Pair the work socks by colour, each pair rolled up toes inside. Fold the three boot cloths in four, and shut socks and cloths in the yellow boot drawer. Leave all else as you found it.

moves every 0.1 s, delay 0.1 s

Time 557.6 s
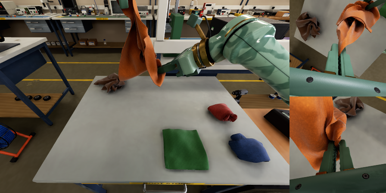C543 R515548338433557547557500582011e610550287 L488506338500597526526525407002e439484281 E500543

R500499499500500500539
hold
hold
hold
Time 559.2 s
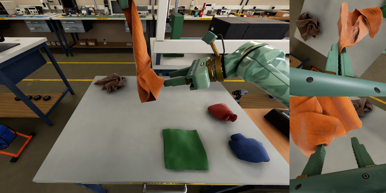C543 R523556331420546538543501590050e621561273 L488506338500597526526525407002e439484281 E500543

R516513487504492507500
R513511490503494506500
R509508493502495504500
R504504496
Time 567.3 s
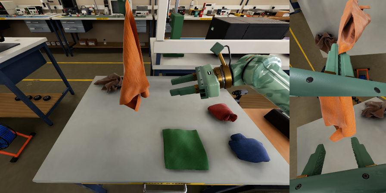C543 R524558326412542521523500597050e622564270 L488509341500597526447522418002e439492288 E500543

R498498499500498499500 L500501500500511503500
R498499499 L500501501500511503500
R497498499500499499500 L499501501500511503500
R497498499500498499500 L500501501500511503500
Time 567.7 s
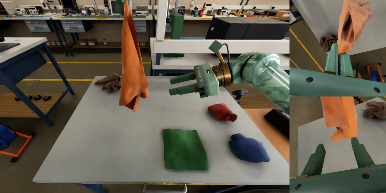C543 R523557326411543519520500598050e621564272 L488510342500597526433519428002e439494289 E500543

R498498499 L500501501500512504500
R498498499500498500500 L500501501500512504500
R498497498500498500500 L500500501501511503500
R498498499 L500500500501508502500e499499500
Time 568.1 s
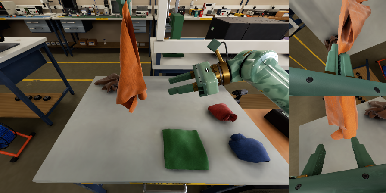C543 R522557326411543516518500598050e620564273 L488510342499597525422516440002e440495290 E500543

R498499499500499499500 L500501500500506501500
hold
hold
hold
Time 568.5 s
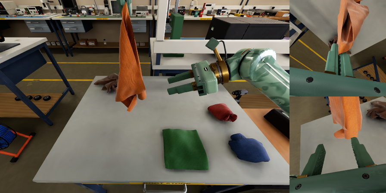C543 R522556325411544515516500599050e619563274 L488511343500597526416514447002e440495290 E500543

hold
hold
hold
hold
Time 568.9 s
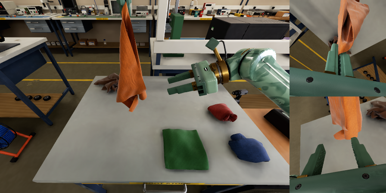C543 R522556325411544515516500599050e619563274 L488511343500597526416514447002e440495290 E500543

hold
hold
hold
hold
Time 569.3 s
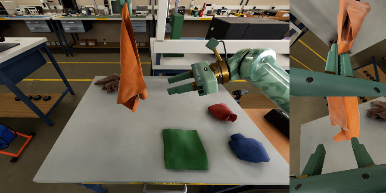C543 R522556325411544515516500599050e619563274 L488511343500597526417514447002e440495290 E500543

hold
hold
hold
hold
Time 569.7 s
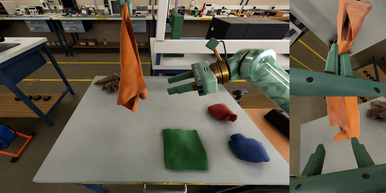C543 R522556325411544515516500599050e619563274 L488511343500597526417514447002e440495290 E500543

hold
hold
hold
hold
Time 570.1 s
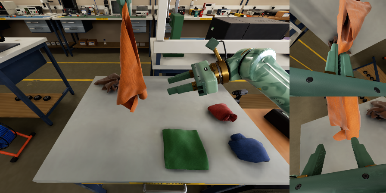C543 R522556325411544515516500599050e619563274 L488511343500597526417514447002e440495290 E500543

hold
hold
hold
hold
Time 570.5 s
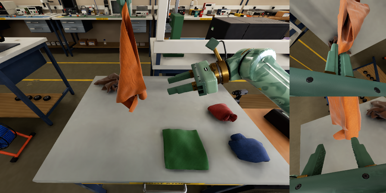C543 R522556325411544515516500599050e619563274 L488511343500597526417514447002e440495290 E500543

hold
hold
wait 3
R499500503500498500478
R497500507500496500500
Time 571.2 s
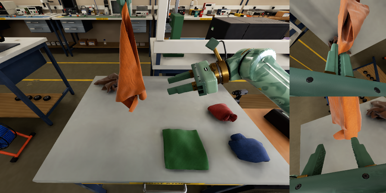C543 R522557326411544515516500599050e619563275 L488511343500597526417514447002e440495290 E500543

R494501511500494500500
R493502514500492500500 L499499499
R492502514500490500500
R491503513500490500500
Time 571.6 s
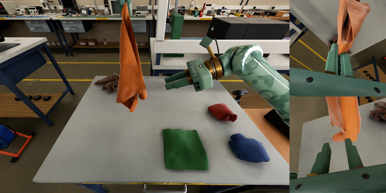C543 R520557330410544507507500600028e614564279 L488511343500597526417514447002e440495290 E500543

R490504511500490500500
R488505509500489500500
R487505506500488500500
R487505503500489500500
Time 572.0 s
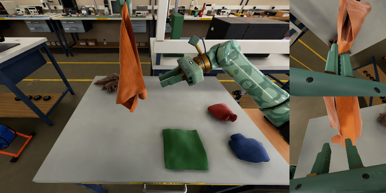C543 R514559336411544489488500599028e602564289 L488511343500597526417514447002e440495290 E500543

R486506500500493500500
R485507497500497500500
R484507496
R484507496
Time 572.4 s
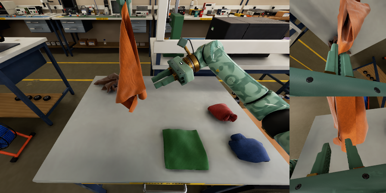C543 R508562336412543481479500598028e596565292 L488511343500597526417514447002e440495290 E500543

R484508495
R484508495
R484507495
R484507496
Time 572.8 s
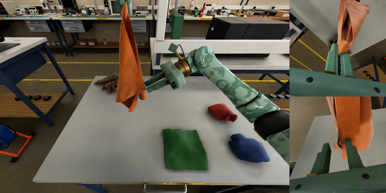C543 R501566334412544481479501598028e592568292 L488511343500597526417514447002e440495290 E500543

R487506497
R491503498
hold
R499500499
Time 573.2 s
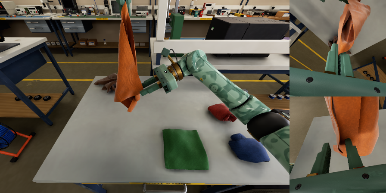C543 R496568333412544481479500598028e590569293 L488511343500597526417514447002e440495290 E500543

hold
hold
hold
hold
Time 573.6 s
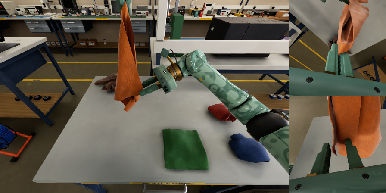C543 R496568333412544481479500598028e590569293 L488511343500597526417514447002e440495290 E500543

hold
hold
hold
hold
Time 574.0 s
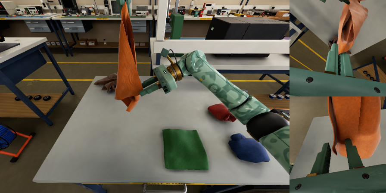C543 R496568333412544481479500598028e590569293 L488511343500597526417514447002e440495290 E500543

hold
hold
hold
hold
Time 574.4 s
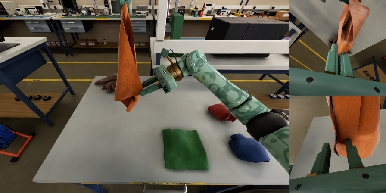C543 R496568333412544481479500598028e590569293 L488511343500597526417514447002e440495290 E500543

hold
hold
hold
R500499499500500500472
R498500499
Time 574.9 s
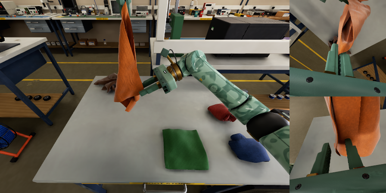C543 R496568333412544481479500598028e590569293 L488511343500597526417514447002e440495290 E500543

R497501499
hold
R499500499
hold
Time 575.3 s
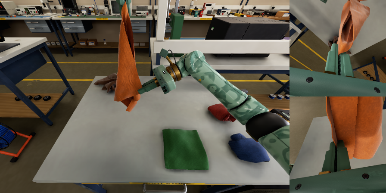C543 R495569333412544481479501598002e590569293 L488511343500597526417514447002e440495290 E500543

hold
hold
hold
hold
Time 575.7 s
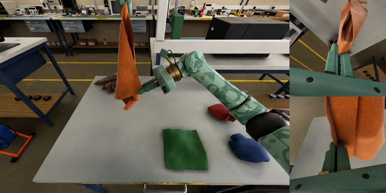C543 R495569333412544481479501598002e590570293 L488511343500597526417514447002e440495290 E500543

hold
hold
hold
hold
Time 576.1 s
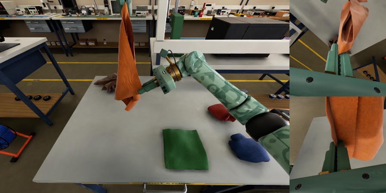C543 R495569333412544481479501598002e590570293 L488511343500597526417514447002e440495290 E500543

hold
hold
hold
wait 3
R505496499502501497500 L497500498500498500500
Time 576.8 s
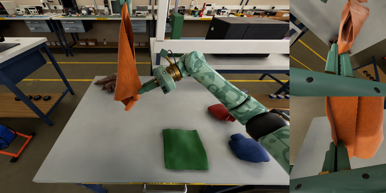C543 R495569333412544481479501598002e590570293 L488511343500597526417514447002e440495290 E500543

R511492499503502494500 L494501496501494500500
R516488499503503490500 L490501494501491499500
R519486498504503488500 L488502493501490498500
R520484498505504487500 L486504494502489498500
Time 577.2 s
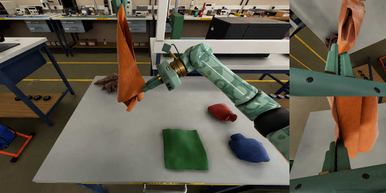C543 R502564332418556487483498599002e595562293 L484512341498596527424516438002e434494289 E500543

R519485498505504487500 L486504493502488499500
R518484498505504487500 L486505493501488499500
R516485498505504487500 L486505493501488498500
R514486498505504486500 L485506493501488498500
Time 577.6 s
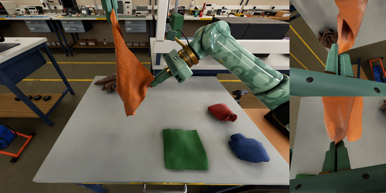C543 R508559332428569496488493599002e599553294 L479514339495596529435519427002e428494288 E500543

R513486497505504486500 L484506492501488499500
R513486496504504487500 L484508492501488499500
R513486496504504487500 L484509492501488498500
R512486496505504487500 L484510492501488498500
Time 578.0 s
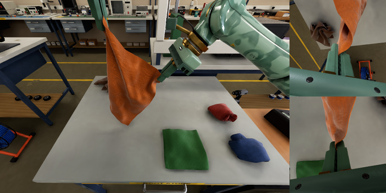C543 R515552331445583507493488599002e601538294 L471518335492595530452523416002e418493284 E500543

R510486496505504487500 L484510492501488499500
R509486496505504487500 L485511492502488499500
R508486496505504487500 L486511492502488498500
R506486495505505487500 L486511492501488498500
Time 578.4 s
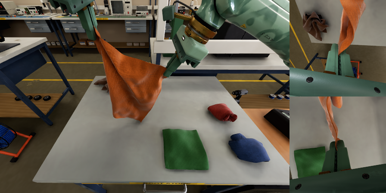C543 R519546329463591516496481598002e600526294 L465523332488594531468526409002e411493281 E500543

R505485495505505486500 L487512491501488498500
R504485496505504487500 L489513491501489499500
R504485496505504487500 L490513492501488499500
R505485496505504487500 L491514492502488499500
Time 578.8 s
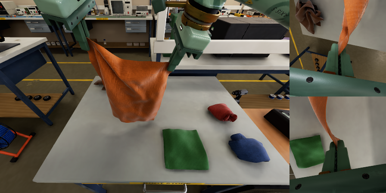C543 R521540328483595525499474597002e595513293 L460529329485594531486529405002e406494278 E500543

R504485495504504487500 L491514492502489498500
R503488496503504490500 L493511493501491498500
R502491497503503493500 L495507495500494499500
R501495498 L499503497500497500500
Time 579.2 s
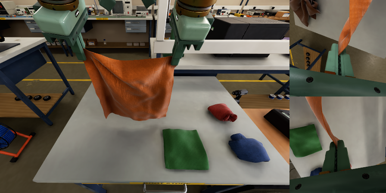C543 R523535326499595531500469595002e590503290 L457534326483594531499531405002e403494277 E500543

R501498499501500499500 L500501499
hold
hold
hold
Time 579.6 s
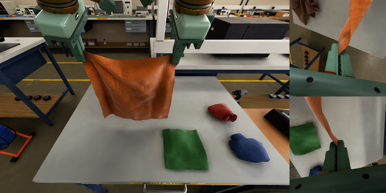C543 R523534326500595531499469595002e590503290 L456534326482594530500531405002e403494277 E500543

hold
hold
hold
hold
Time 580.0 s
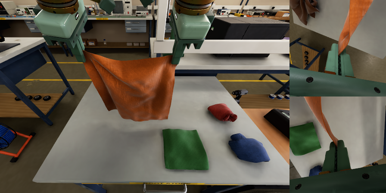C543 R523535326500595531499469595002e590503290 L456534326482594530500531405002e402494277 E500543

hold
hold
hold
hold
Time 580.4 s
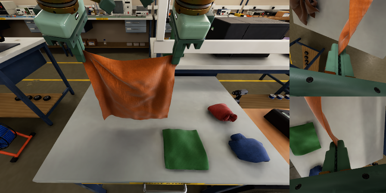C543 R523535326500595531499469595002e590503290 L456534326482594530500531405002e402494277 E500543

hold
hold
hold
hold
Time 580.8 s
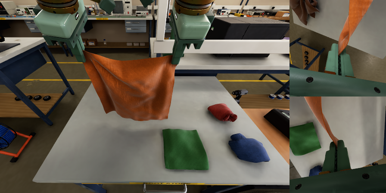C543 R523535326500595531499469595002e590503290 L456534326482594530500531405002e402494277 E500543

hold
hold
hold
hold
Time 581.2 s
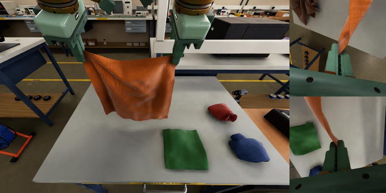C543 R523535326500595531499469595002e590503290 L456534326482594530500531405002e402494277 E500543

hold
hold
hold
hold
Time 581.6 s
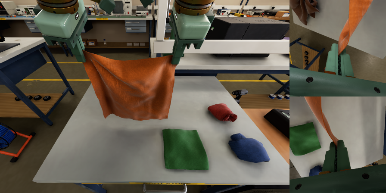C543 R523535326500595531499469595002e590503290 L456534326482594530500531405002e402494277 E500543

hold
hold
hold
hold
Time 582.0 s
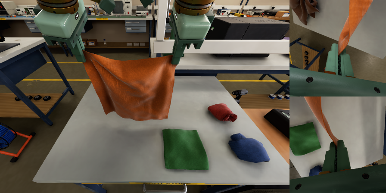C543 R523535326500595531499469595002e590503290 L456534326482594530500531405002e402494277 E500543

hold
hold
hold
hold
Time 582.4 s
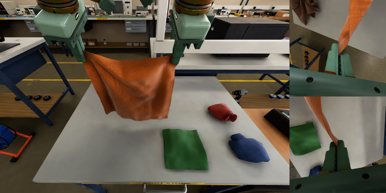C543 R523535326500595531499469595002e590503290 L456534326482594530500531405002e402494277 E500543

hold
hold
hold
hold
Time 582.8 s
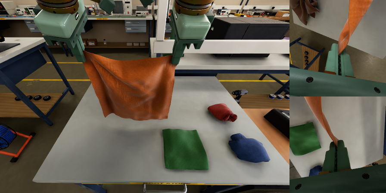C543 R523535326500595531499469595002e590503290 L456534326482594530500531405002e402494277 E500543

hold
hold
L498499499500499501500
L496499499500498502500
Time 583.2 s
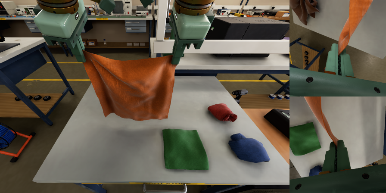C543 R523535326500595531499469595002e590503290 L456534326481593530500531405002e403494276 E500543

R499499500 L494499499500498503500
L493499499500499504500
L493500500500499504500
L494500500500498503500
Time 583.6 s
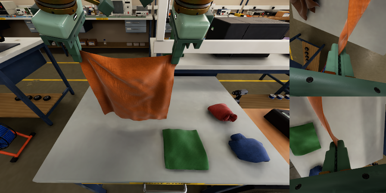C543 R522534326500595531499469595002e589503290 L453534326476592530500531405002e403493276 E500543

L494499499500498503500
L493499499500499504500
R500500499499500500500 L494500499500499504500
L495500499500499503500
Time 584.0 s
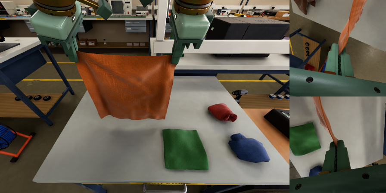C543 R522535326500595531499469595002e589503290 L451534326471591529501531405002e403492275 E500543

L496499499500499502500
hold
hold
R500499500
